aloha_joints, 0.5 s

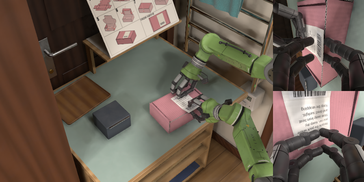R joints -3 26 37 25 65 -97 -53, 650 -24 80, 11 58 -81, 10 80 59, 0, tips 18 -5 140, 18 8 147, -18 11 147, -18 1 139. L joints -35 -34 58 68 -19 -52 54, 545 -13 86, 82 -12 -56, -55 8 -83, 17, tips 18 17 147, 18 -16 147, -18 -16 147, -18 17 147. Torso joints 739. Base. Camera -29 774 1140, 54 -45 -71, -67 -74 -4
[-0.611, -0.590, 1.019, 1.191, -0.328, -0.906, 0.939, 0.13, 0.018, 0.017, 0.147, 0.018, -0.016, 0.147, -0.018, -0.016, 0.147, -0.018, 0.017, 0.147, -0.053, 0.461, 0.640, 0.436, 1.128, -1.686, -0.930, 0.00, 0.018, -0.005, 0.140, 0.018, 0.008, 0.147, -0.018, 0.011, 0.147, -0.018, 0.001, 0.139, 0.739, 0.000, 0.000, 0.000]

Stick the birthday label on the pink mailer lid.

[-0.629, -0.584, 0.923, 1.246, -0.566, -0.763, 1.070, 0.04, 0.018, 0.015, 0.146, 0.018, -0.016, 0.147, -0.018, -0.016, 0.147, -0.018, 0.016, 0.147, -0.052, 0.478, 0.602, 0.417, 1.134, -1.674, -0.949, 0.00, 0.018, 0.006, 0.135, 0.018, -0.019, 0.129, -0.018, -0.021, 0.127, -0.018, 0.015, 0.131, 0.738, 0.000, 0.000, -0.001]
